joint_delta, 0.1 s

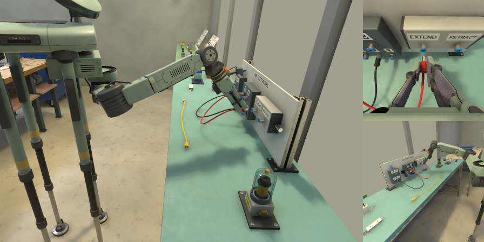R joints 92 101 -68 97 -95 75 29, 730 -386 168, 60 -23 -77, -35 -94 0, 14. Torso joints 575. Base. Camera 189 -1082 503, 34 83 -44, 93 -36 5

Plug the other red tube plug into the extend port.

R495501498493499499498486 B500500500
